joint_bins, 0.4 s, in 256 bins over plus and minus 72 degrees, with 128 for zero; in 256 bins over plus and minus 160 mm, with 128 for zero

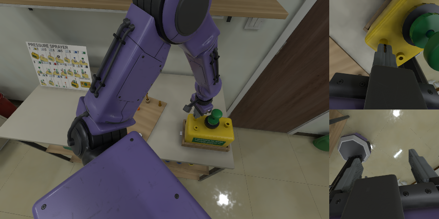R joints 153 6 -54 79 48 -96 -26, 416 -569 465, 0 0 -100, 0 -100 0, 94. L joints 144 -4 5 116 8 -32 -2, 449 205 182, 1 0 -100, -28 -96 0, 3. Torso joints 822. Base. Head 48 56. Camera 98 53 746, 37 42 -83, 74 -67 0

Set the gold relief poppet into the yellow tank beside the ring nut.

128 128 128 128 128 128 128 255 128 128 128 128 128 128 128 92 128 128 128 128 128 128
